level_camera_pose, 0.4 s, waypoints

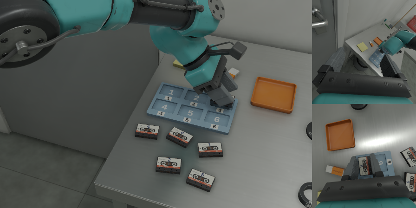R 142 605 625, 61 76 -22, -34 0 -94, 32. L -159 408 806, 92 36 15, 25 -23 -94, 94. Camera 1453, -2 71 70, 100 2 0
R536651406561576478466500406032 L460602451592536515525477406094

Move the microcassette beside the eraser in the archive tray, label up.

R536653408561576478467500406027
